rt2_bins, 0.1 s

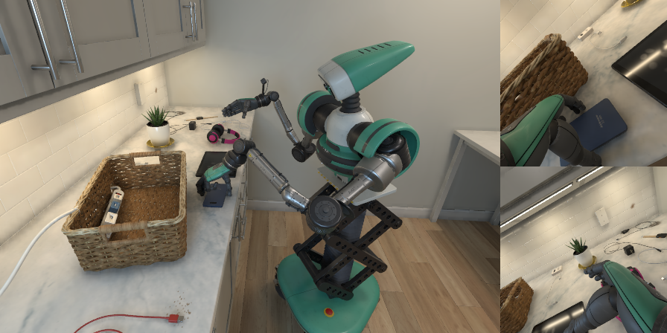R 376 -436 1092, 72 55 -42, 62 -78 4, 96, tips 15 -12 123, 21 106 124, 4 106 125, -13 107 122, -28 104 102. L 556 -35 928, 1 0 -100, -93 38 -1, 85, tips 15 3 125, 24 -97 126, 6 -97 125, -10 -40 66, -21 -39 60. Base. Camera 710 824 1494, -28 -84 -47, -95 31 1

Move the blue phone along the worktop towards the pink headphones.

0 128 128 128 128 128 128 0 128 128 128 128 128 128 128 128 128 128 128 128 128 128 128 128 128 129 128 128 128 52 128 128 128 128 128 128 128 128 128 128 128 128 128 128 128 128 128 128
